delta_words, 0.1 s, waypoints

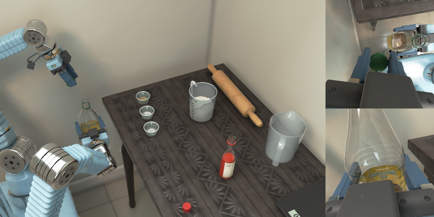R -289 1026 1039, -37 0 93, 93 0 37, 78. L -338 866 1110, 41 91 3, 8 0 -100, 36. Camera 1792, 0 67 74, 100 0 0

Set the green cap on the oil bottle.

R left 9 down 18 away 10 ccw 2 close 4 L right 52 down 16 near 75 tipaway 0 close 5
